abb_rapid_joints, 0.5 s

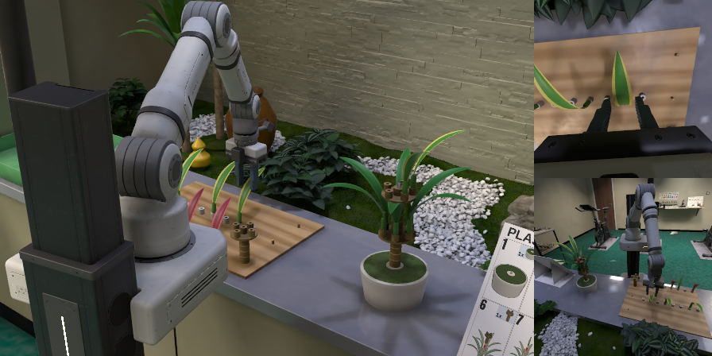R joints -12 55 88 0 38 22, 649 126 132, -1 0 -100, -19 -98 0, 39. Torso joints 484. Base. Camera -988 -831 999, 80 44 -41, 47 -88 -2
MoveAbsJ [-12.0,55.4,87.5,0.5,37.6,22.5], vmax, fine, tool0;
g_MoveTo 38.6;
Set_torso [484.0];
Set_base [0.0,0.0,0.0];

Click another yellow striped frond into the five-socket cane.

MoveAbsJ [-11.9,57.9,86.8,0.5,35.7,22.5], vmax, fine, tool0;
